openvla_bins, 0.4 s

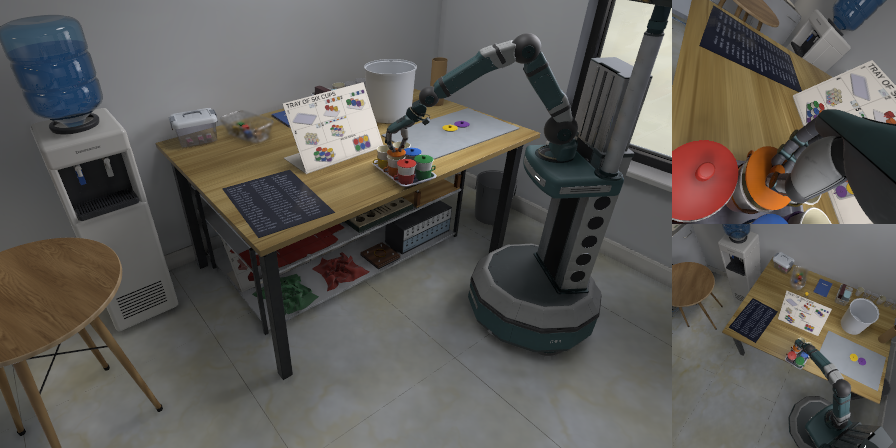R 241 -299 1865, 4 83 56, -99 -4 13, 8, tips 16 35 124, 21 58 125, 4 57 125. Base. Camera 1678, -4 -83 -56

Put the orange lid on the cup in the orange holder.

129 137 134 128 128 128 0 127 125 130 128 132 130 128 128 128 128 128 128
